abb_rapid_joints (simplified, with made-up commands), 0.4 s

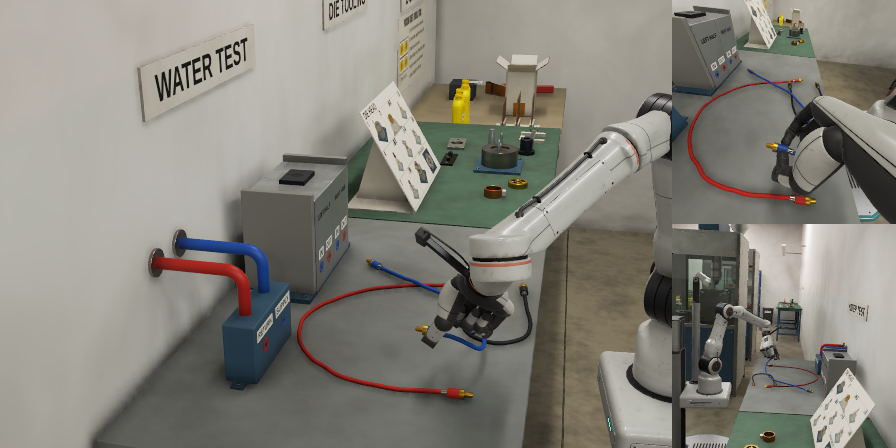R joints -46 12 102 -72 111 135, 508 204 74, 47 -10 -88, -30 -95 -5, 1, tips 25 49 154, 26 80 156, 9 64 89, -14 61 79, -31 59 72. Torso joints 317. Base. Camera 442 1514 777, 16 -92 -35, -99 -17 -2
MoveAbsJ [-46.0,11.5,101.6,-72.4,110.8,135.1], v10, fine, tool0;
g_MoveTo 1.4;
Set_thumb [24.9,49.2,153.9];
Set_index [26.4,80.1,156.0];
Set_middle [9.3,63.7,88.8];
Set_ring [-14.2,61.3,79.4];
Set_little [-31.2,59.4,72.0];
Set_torso [316.8];
Set_base [0.0,0.0,0.0];

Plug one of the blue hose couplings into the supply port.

MoveAbsJ [-38.1,19.8,92.1,-71.7,103.1,130.7], v300, fine, tool0;
g_MoveTo 0.0;
Set_thumb [28.0,64.3,147.0];
Set_index [28.9,66.4,148.8];
Set_middle [9.3,63.7,88.7];
Set_ring [-14.6,60.9,79.4];
Set_little [-30.5,59.1,72.5];
Set_base [-0.2,-0.2,0.0];
